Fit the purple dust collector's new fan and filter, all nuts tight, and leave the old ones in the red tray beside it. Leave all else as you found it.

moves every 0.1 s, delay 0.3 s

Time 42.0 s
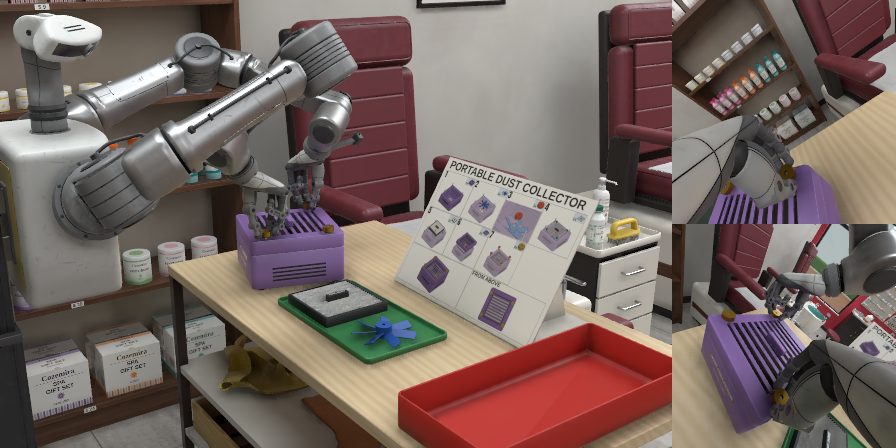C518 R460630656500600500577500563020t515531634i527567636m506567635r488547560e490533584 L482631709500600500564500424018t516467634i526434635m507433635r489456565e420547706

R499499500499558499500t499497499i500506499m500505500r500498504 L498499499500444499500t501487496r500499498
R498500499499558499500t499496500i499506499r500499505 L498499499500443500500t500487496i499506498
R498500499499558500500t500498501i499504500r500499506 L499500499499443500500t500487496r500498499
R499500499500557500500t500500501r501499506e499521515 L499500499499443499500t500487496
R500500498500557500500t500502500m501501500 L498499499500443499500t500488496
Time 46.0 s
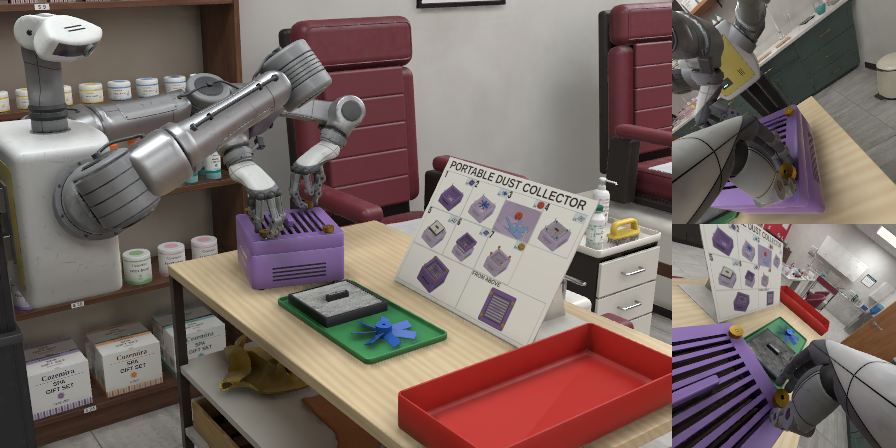C518 R460630656500600500557500418030t515527634i526573635m507573635r489544565e479543610 L482631710500600501572499570017t516466634i526432635m507432635r489456563e422570712

R501501498500549501500t501504500i500495500m500495500e518515486 L499499499499451499500t500489497r500498499
R501500498500538501500t501504500i499500500m500500499 L499499499499463499500t500492498i499505499m500505499r500499500
R500499499500514501500t501504500i500501500m500501500 L499499499499486499500t500497500i500501500m500501500r500500501
R499500499500489501500t500501500i500498500m500498500 L500499499499511499500t500500499i500499500m500499500r500501501
R499500499500466500500t500505499i499494499m500495499r500500499 L500499499499534500500t500500499r500501500
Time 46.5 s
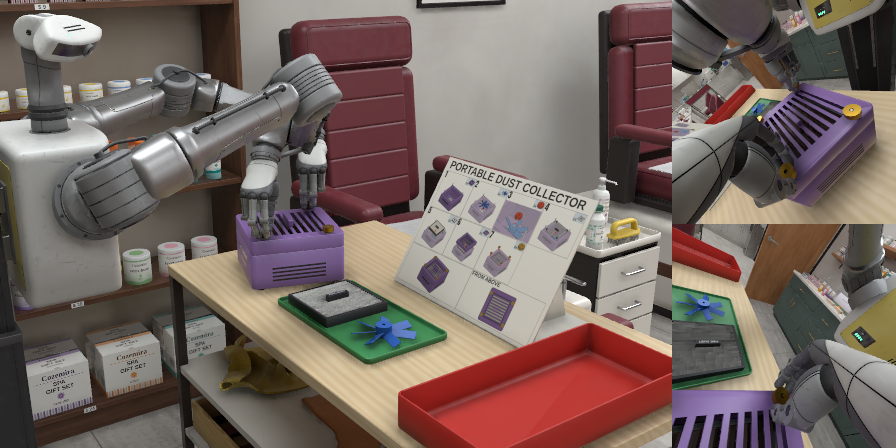C518 R460631656501600500466500406021t516532634i526568636m507570636r489543571e484549608 L482631710499600501484499599017t516466634i526432635m506433635r489454560e400566731

R499499499500451500500t501510497i499492498m500492498r500500497 L499499499500549500500t500501500i500499500m500499500
R499499499500445500500t501513496i499492498m500492497e482484512 L499498498501556500500t500501500m500499499
R499499499500443500500t501513496r500500497 L499498498501558501500t499503500i500497499m500496499
R499498499500443500500t501514496i499492498m499491497r500500497 L499498498501557501500t499503500i500496499m500495499
R500498499500443499500t501514496r500500497 L499498497502557501500i500497500
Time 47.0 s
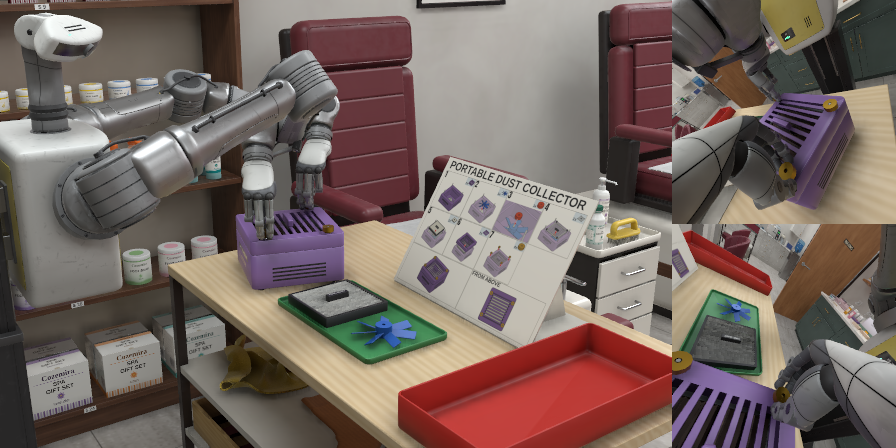C518 R460631657500600500511500401018t516534634i526567636m507569636r489543570e481548610 L482631710501600500529500596021t516467634i526430636m506431636r489455561e407569726

R500499499501444499500t501514496r500500497e498479488 L499498497502557501500t500502500r500501504
R500498499501444499500t501514496m500492497r500501497 L499498498502557501500m501500501r500501506
R499498498500444500500t501514496i499494498r500501497 L499499498502557501500t500502500i499500500r500500507e508472482
R500499499500444500500t501514495r500501497 L500499499502557501500t500499500i499502500r500501507
R500499499500444500500t501515495m500493497 L500499499502557501500t500497501i499505500m500504500
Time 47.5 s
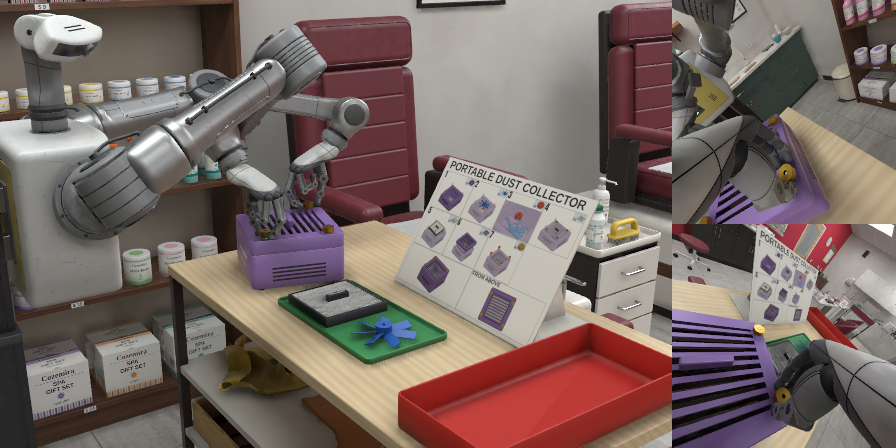C518 R460631657500600500592500461017t516534634i526565635m506568635r489543565e477537609 L482630710501600499598499522028t515471634i526427635m506426635r489455563e424567709

R500499498501446500500t501515495i499495498r500501498e523496456 L499499499501556500500m500505500r500501503
R500499499501453500500t501515496 L499499499501549500500t501496500i500505500m500505500
R500498499501463500500t501515496m500494498r500502499 L498498499501538500500t500500499i500505500m500505500
R501499499501480500500t501515496 L499498500500521500500t500497499i500501500m500501500
R501499499500494501500t501515496 L499499500500507500500t501492498i500502499m500502499r500500499
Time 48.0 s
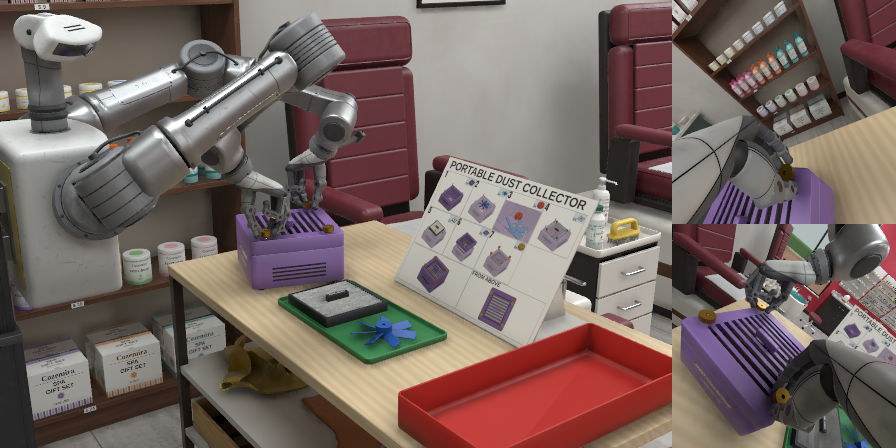C518 R460631656500600499581500558017t516533634i526565635m506567635r489545561e485530591 L482631710500600500569499428023t515470635i525431635m507430635r489457571e422551705

R501500500500500501500t501515496 Lt501486497i499504498m500504498r500500497
Rt501515496 Lt501489498i499503499m500503498
Rt501515496 Lt501491498r500500497
R501500500500503501500t501511497i499497499m500495498 L499499500500498500500t501490497i499504499m500504498r500500497
R501499500500510500500t500503500i500499500m500499500 L499499500500491500500t501489497r500500497
